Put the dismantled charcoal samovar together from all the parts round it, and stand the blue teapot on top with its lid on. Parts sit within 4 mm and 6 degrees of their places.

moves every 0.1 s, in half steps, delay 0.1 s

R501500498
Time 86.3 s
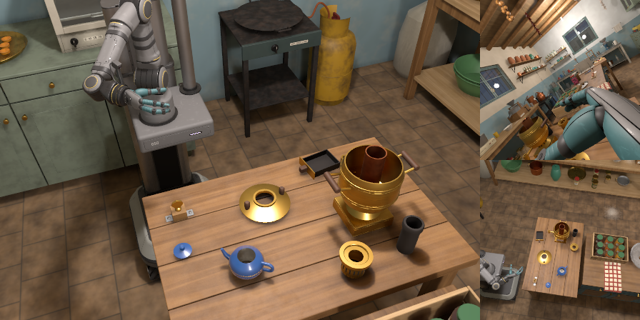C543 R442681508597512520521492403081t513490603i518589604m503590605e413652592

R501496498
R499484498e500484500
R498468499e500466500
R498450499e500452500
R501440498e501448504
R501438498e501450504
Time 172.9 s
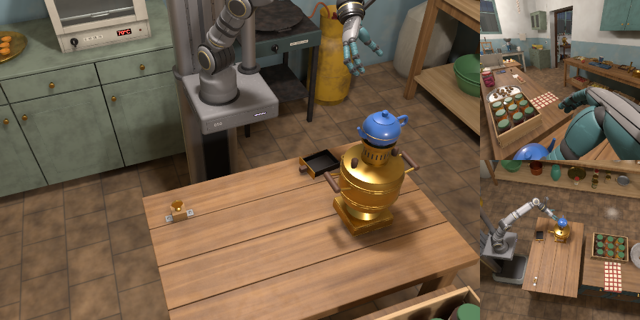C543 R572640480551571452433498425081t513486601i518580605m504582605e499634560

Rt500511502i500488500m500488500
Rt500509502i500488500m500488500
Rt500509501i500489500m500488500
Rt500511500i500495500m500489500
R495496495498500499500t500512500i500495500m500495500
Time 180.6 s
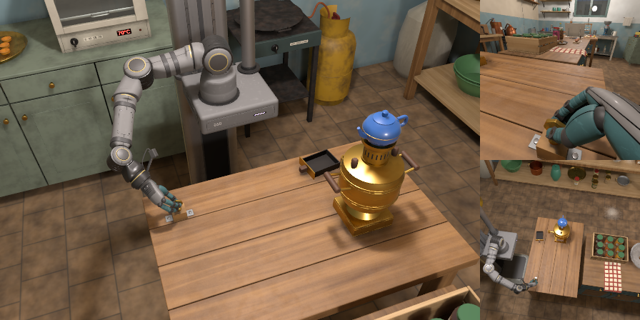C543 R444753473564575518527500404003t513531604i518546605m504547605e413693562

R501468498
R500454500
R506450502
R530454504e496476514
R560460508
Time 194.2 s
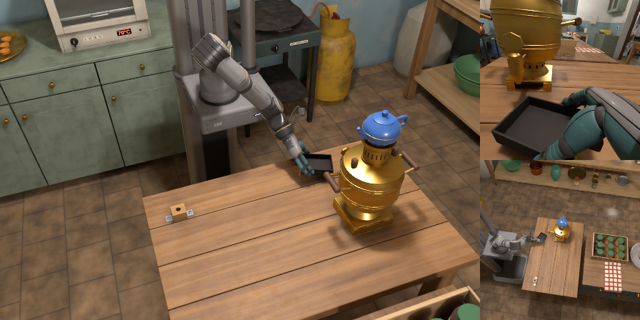C543 R550754513562578491485501401074t511496605i518582606m504583606e477657526

R524502481502544507500
R529504485502544507500
R530504487504544507500
R532504490504546507500
R533504492504546507500e561542497
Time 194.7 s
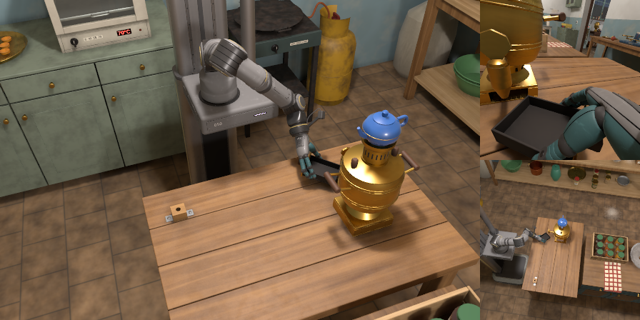C543 R556755508551581473452501412074t512496605i518582606m504583606e490663526

R535504493504546507500
R535504493505544505500
R535502493505544505500
R535502493505544503500
R535502493505546503500
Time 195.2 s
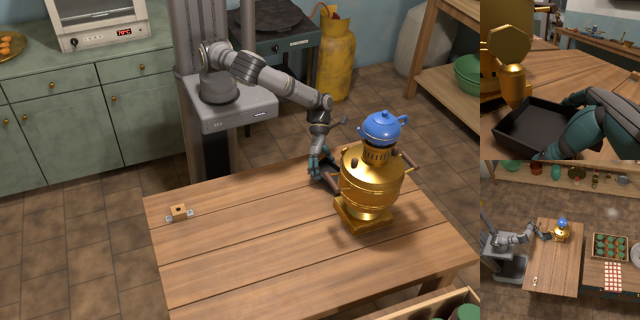C543 R563756507535585460424501435074t512496605i518582606m504583606e503672527

R535502493505546503500
R535502493507544504500
R535500493508544502500
R533500492506542502500
R529500493506538502500
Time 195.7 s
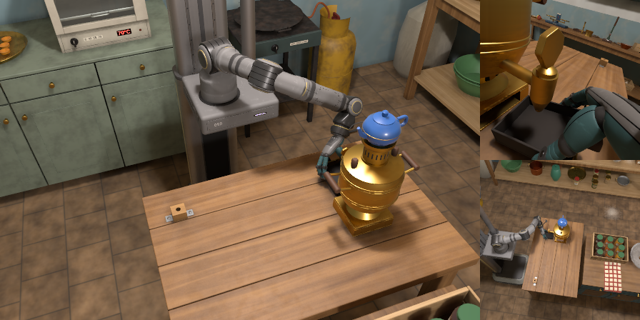C543 R571757505518588456406501465074t513496605i518582606m504583606e516682532

R520500493504528501500
R511498497502516499500
R503498497
R498498499500502500500
hold
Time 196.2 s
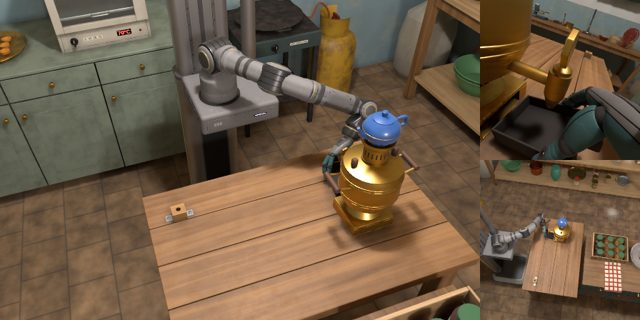C543 R574757504512589455403502478074t513496605i518582606m504583606e521687536

hold
R502498494
R504498486502498501500
R505498483
R503496482
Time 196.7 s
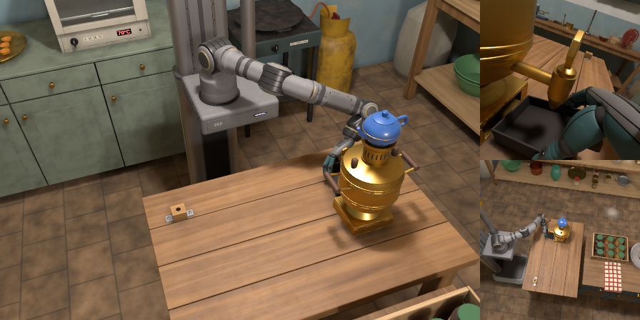C543 R574757503511589456403501477074t513496605i518582606m504583606e521687537

R502496486
R501496490
R505498497499500502500
R506498500499498504500
R503498497499488504500
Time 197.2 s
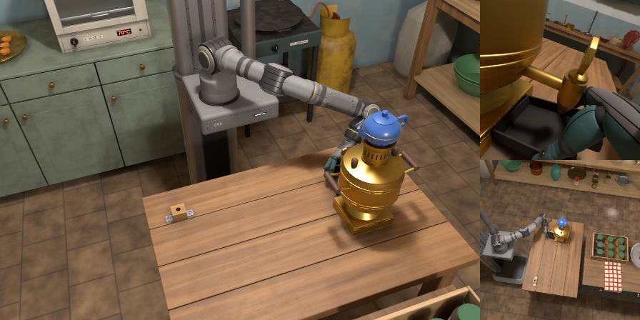C543 R575757501510589456403500477074t513496605i518582606m504583606e523689538

R492496492499482502500
R488490491500484500500t502530501i499474501
R491486496498490499500
R494490500492496498500
R496498501485500494500
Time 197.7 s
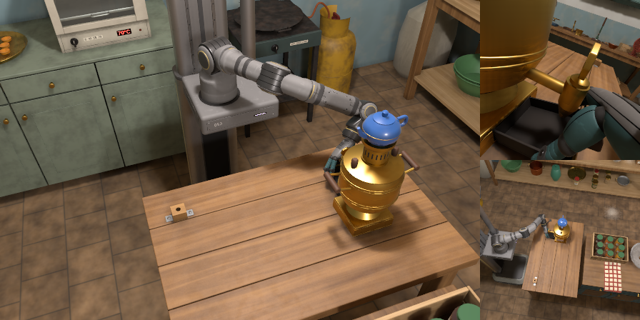C543 R574756500514589456405499468074t514496605i517583605m504583606e520685535

R496508501479500492500t500530501
R497514503475500491500
R497516503473500491500e504516501
R498518501473500491500e503516503
R499516498478500490500
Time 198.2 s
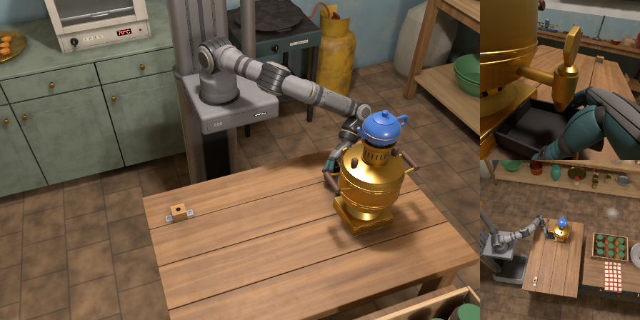C543 R574759500519579441405500468074t513496605i516582605m503583606e520687536

R500514494482500491500
R502508492489500495500
R501506490492500498500
R500502492
hold
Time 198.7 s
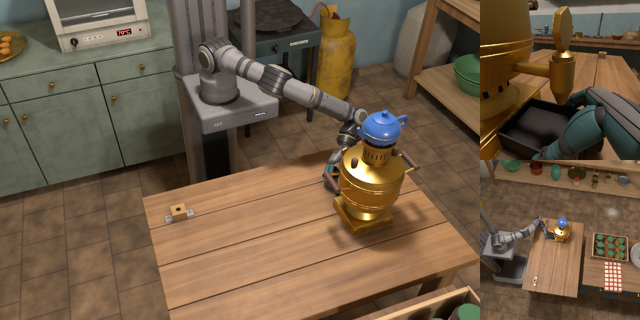C543 R575761498522572435405500468074t512497605i517583605m504583606e521689536

hold
hold
hold
Rt500530501i501474501
R498498501
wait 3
R500502494498500499500
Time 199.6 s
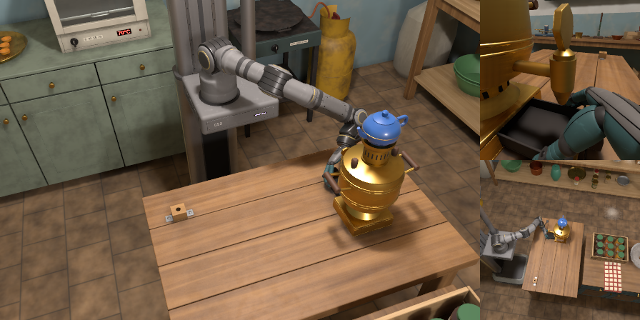C543 R575761498522572435405500468074t512497605i518583606m504583606e521689536

R504504486496500499500
R505506481
R506502479
R502500486
R500500492t502529501m499489500
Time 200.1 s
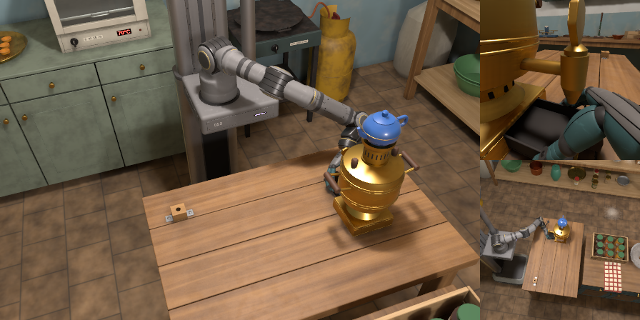C543 R576762495522571433405500469074t511497605i518583606m504583606e522691537

hold
hold
hold
R498500499502500501500t502522502i499481501m499492500
Rt501507501i500494501m500497500
Rt500499500i500501500m500501500
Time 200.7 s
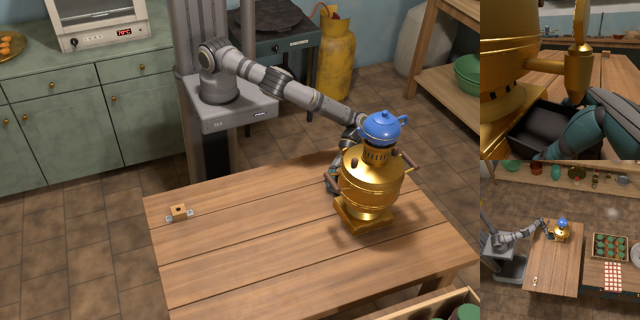C543 R576762494522572434405500469075t512496605i517583605m504583606e522691537

R498498499m500502500
Rt499499500i500502500m500502500
Ri500501500m500502500
Rt500497499i500505499m500505499
Rt500494497i500506497m500507498
Rt501493496i500506497
Rt501496498i500503499
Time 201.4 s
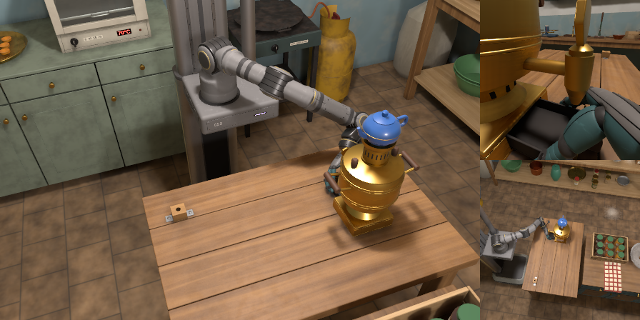C543 R576762494522572434405500469081t512489603i518590603m504591605e522691537

R498498499498500499500
R497490503494500498500
R496480509490500497500
R493470513487502495500i500499500
R493468513485502494500
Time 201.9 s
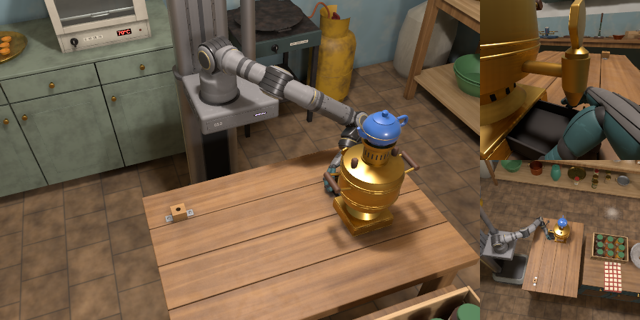C543 R576760495523569431405500468081t513487601i518593603m504593604e522689537

R493470511485502496500
R494474509485500496500
R496482507
hold
hold
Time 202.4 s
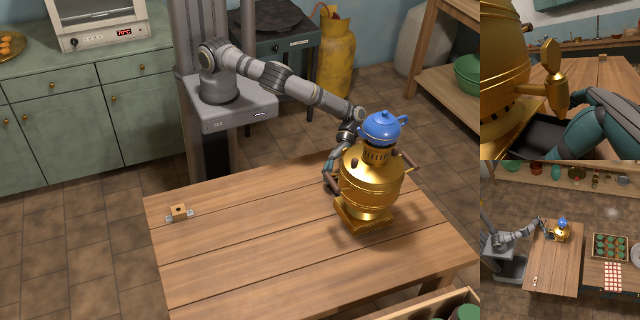C543 R575755497525561424405500469081t513487601i518592603m504593604e522686537

hold
R493500511492500498500t500502501i500497501m500497501
R490502524485500496500t500507503i500492503m500491501
R486506536477500492500t500511503i500489502m500488501
R485508540475500491500t500510502m500489501
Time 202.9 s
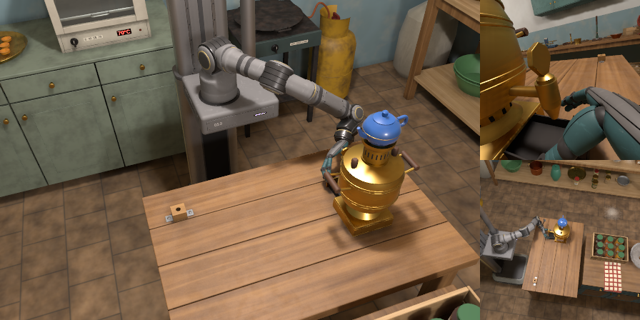C543 R573755501526554420405500469081t513492604i518585605m504585605e523687538

R485512542473500491500t500507500i500491500m500489500e522508525
R486518538475500493500t500505500i500494500m500495500e532510535
R491532525483502495500t500505500i500494500m499495500e531512539
R496540509490502497500i500498500m499500500
R500532492t500510501i500494501m500496500
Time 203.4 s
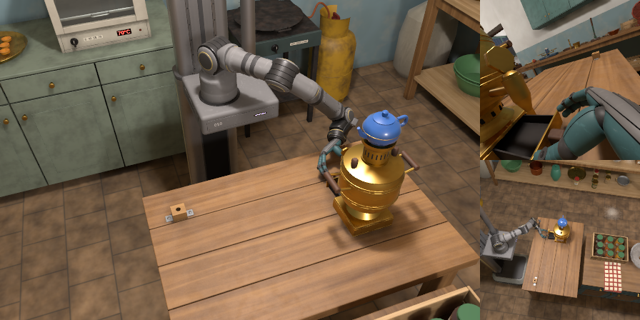C543 R571760508528539412405500469060t513502604i518575605m503575605e528690545

R503518480t500502500i500499500m500499500
R506504470t500507500i500495500m500497500
R509500467t500499500i500502500m500501500
R510498461
R511498459m500501500
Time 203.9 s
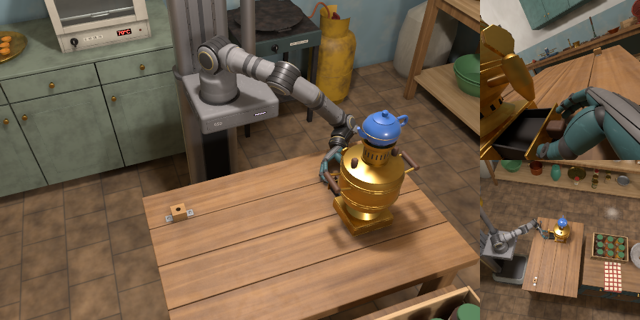C543 R573762502528539412405500470054t513506605i518573606m503574605e529693545

R511498457
R511498457
R513498458
R511498457
R510498461t500502500i500499500m500499500
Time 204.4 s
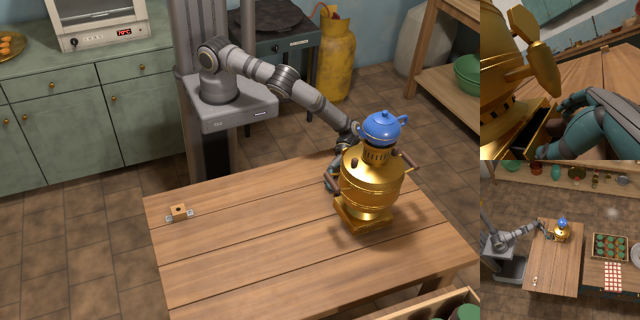C543 R576762492528539412405500470056t513506605i518574606m503574605e528696545

R509498465t500508500i500495500m500497500
R507498473t501513499i500492500m500495500
R505498481t500510499
R503498488t500503500i500498500m500499500
Rt499493500i501502500
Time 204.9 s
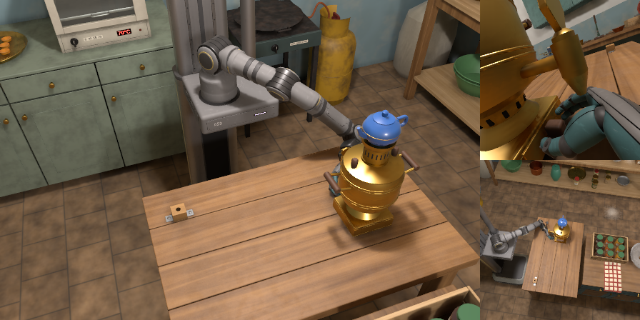C543 R578762487528539412405500470040t513516604i517569606m503570605e528698546

Rt500489500i501506500m500504500
R500500492i501506500
Rt500494500i502506500
Ri502506500
R499500498500500500500i502507500
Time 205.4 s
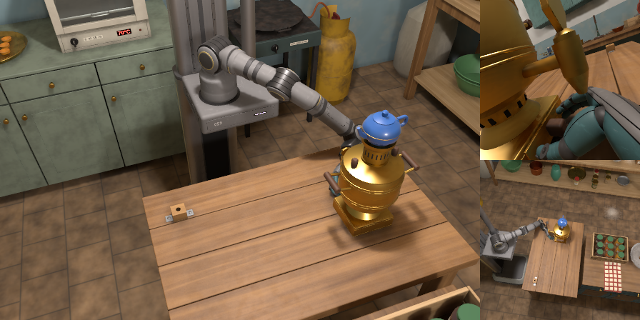C543 R578762487528539412405500470054t513505604i517571605m503573605e529698546

hold
Ri502506499
hold
Ri501502500
R495498503t500496500i501505500m500505500
